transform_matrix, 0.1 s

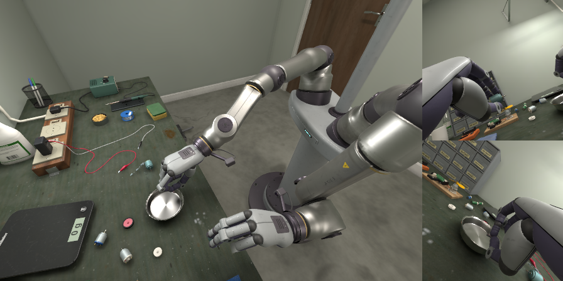R 695 346 37, 44 27 -86, 73 44 51, 0, tips 17 41 113, 23 55 113, 6 32 78, -11 27 71. L 570 506 100, 89 9 -45, -43 -18 -89, 15, tips 17 -36 137, 24 -67 138, 5 -67 137, -11 -28 70. Camera 593 657 524, -5 -73 -68, -100 8 0
right matrix: -0.520 0.734 0.436 0.695 0.854 0.445 0.269 0.346 0.004 0.512 -0.859 0.037; gripper: 0.000; thumb: 0.017 0.041 0.113; index: 0.023 0.055 0.113; middle: 0.006 0.032 0.078; ring: -0.011 0.027 0.071
left matrix: 0.162 -0.426 0.890 0.570 -0.980 -0.175 0.094 0.506 0.116 -0.887 -0.446 0.100; gripper: 0.015; thumb: 0.017 -0.036 0.137; index: 0.024 -0.067 0.138; middle: 0.005 -0.067 0.137; ring: -0.011 -0.028 0.070

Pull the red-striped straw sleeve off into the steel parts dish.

right matrix: -0.520 0.735 0.436 0.695 0.854 0.445 0.269 0.346 0.004 0.512 -0.859 0.036; thumb: 0.017 0.038 0.114; index: 0.023 0.057 0.113; middle: 0.005 0.032 0.078; ring: -0.011 0.028 0.071
left matrix: 0.162 -0.426 0.890 0.570 -0.980 -0.175 0.095 0.506 0.116 -0.888 -0.446 0.100; gripper: 0.000; thumb: 0.018 -0.056 0.130; index: 0.023 -0.056 0.134; middle: 0.005 -0.057 0.132; ring: -0.011 -0.028 0.071
